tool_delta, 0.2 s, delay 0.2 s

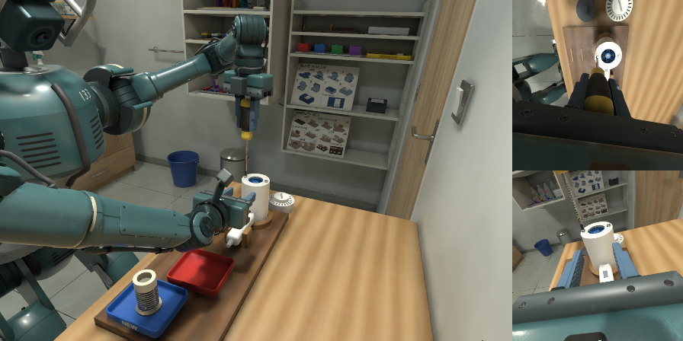R -25 354 614, 36 17 92, 93 1 -36, 46. L -15 215 718, -1 100 0, 80 0 -59, 29. Base. Camera 508, 1 43 90, 100 -3 0

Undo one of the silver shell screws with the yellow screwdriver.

R500500500 L500501502500500388489 B500500500
